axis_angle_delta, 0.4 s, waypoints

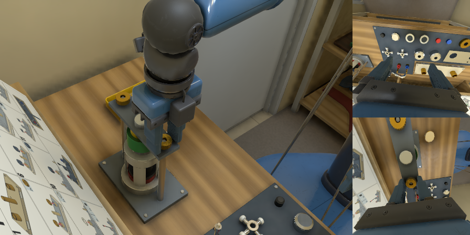R 680 -47 199, 0 0 -100, -99 -11 0, 33. L 467 221 184, 28 0 -96, 0 100 0, 94. Base. Camera 916 297 703, -41 -54 -73, -84 54 6

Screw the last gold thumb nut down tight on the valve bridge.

right position: 0.1 0.0 0.0; rotation: 0.00 0.00 1.00 51.4
base: 0.0 0.0 0.0
